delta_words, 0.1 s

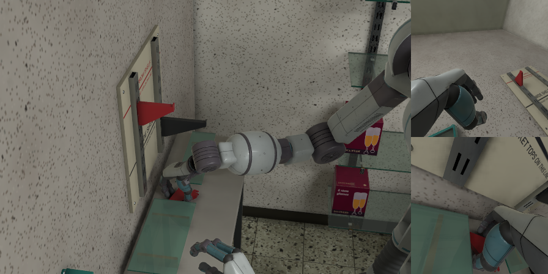R -103 1232 1451, 1 100 6, -77 -3 63, 61, tips 21 17 153, 30 99 154, 6 99 155. L -9 954 902, -75 25 61, 19 97 -16, 31, tips 22 -32 153, 30 -83 155, 6 -84 154. Base. Camera 1256, 0 56 83, 100 0 0

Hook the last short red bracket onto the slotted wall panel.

R down 4 near 1 tipaway 0 open 1t500499500 L right 0 open 1t500500500i500500500m500500500 B500500500
